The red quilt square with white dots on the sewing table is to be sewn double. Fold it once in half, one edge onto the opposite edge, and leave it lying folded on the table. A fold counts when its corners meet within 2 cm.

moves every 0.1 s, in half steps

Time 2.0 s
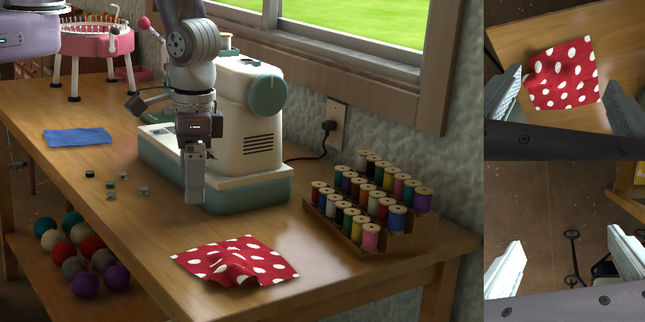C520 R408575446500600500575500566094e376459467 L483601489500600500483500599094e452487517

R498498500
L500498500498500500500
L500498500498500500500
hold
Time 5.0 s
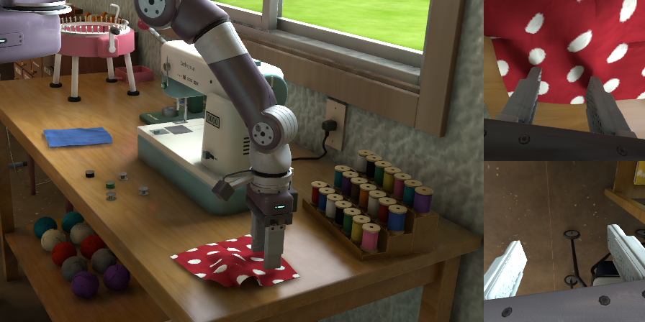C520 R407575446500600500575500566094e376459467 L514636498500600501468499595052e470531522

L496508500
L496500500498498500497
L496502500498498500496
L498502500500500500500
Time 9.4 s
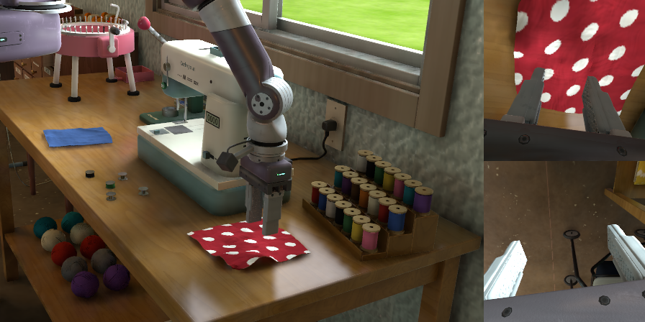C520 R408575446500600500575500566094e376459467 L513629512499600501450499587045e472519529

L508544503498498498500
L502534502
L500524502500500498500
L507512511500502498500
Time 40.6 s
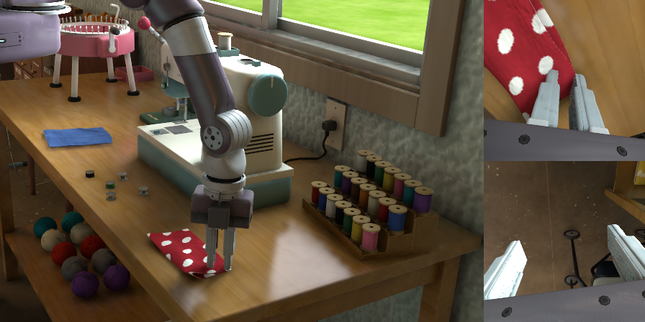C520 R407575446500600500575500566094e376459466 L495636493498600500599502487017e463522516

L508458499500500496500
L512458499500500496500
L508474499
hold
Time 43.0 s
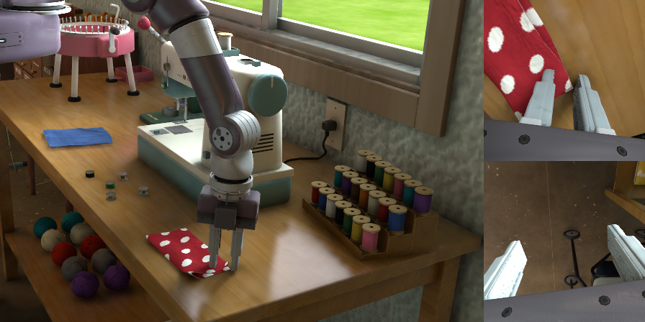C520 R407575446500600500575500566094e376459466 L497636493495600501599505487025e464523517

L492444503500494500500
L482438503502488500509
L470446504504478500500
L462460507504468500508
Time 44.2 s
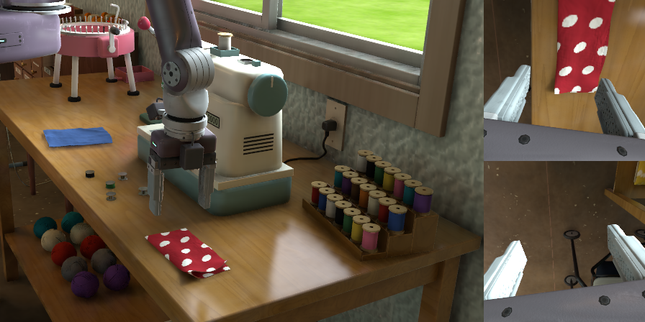C520 R407575446500600500575500566094e376459466 L476612497494600505588503548075e454494516

L458470507504466502500
L458472507504466500507
L462474507504468500500
L466476507502472502504
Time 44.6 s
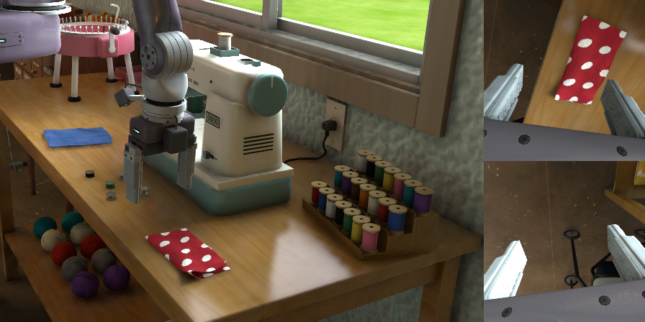C520 R407575446500600500575500566094e376459466 L468606498494600506573500569090e448486516

L472480506502478502500
L478486504502482502500
L488492503
L494496502
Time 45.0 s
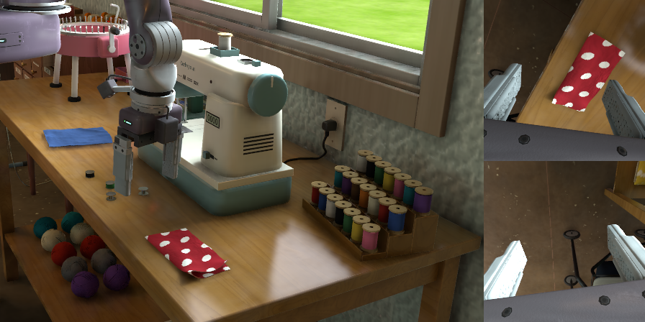C520 R407575446500600500575500566094e376459466 L464603499492599507563500578094e446483517

L498498500500500500500
hold
hold
L498498502
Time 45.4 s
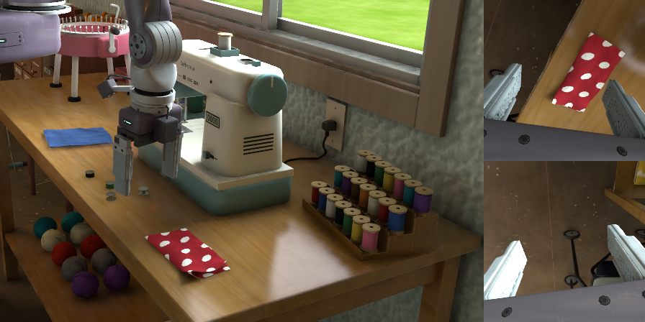C520 R407575446500600500575500566094e376459466 L464603499492599507563500578094e446483517

hold
hold
hold
hold
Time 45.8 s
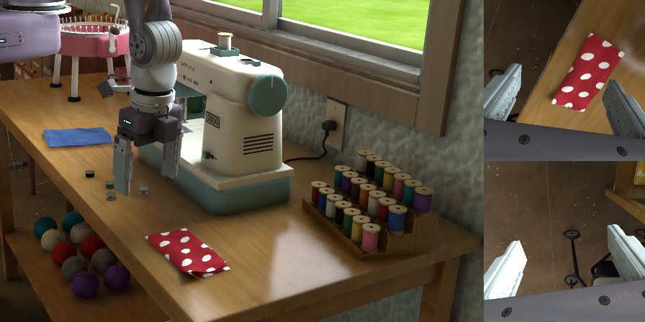C520 R407575446500600500575500566094e376459466 L464603499492599507563500578094e446483517

hold
hold
hold
hold
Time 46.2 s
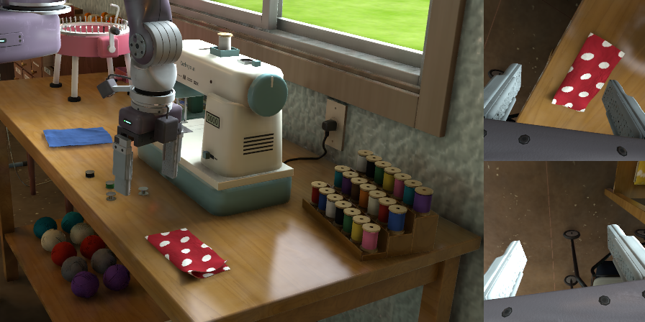C520 R407575446500600500575500566094e376459466 L464603499492599507563500578094e446483517

done
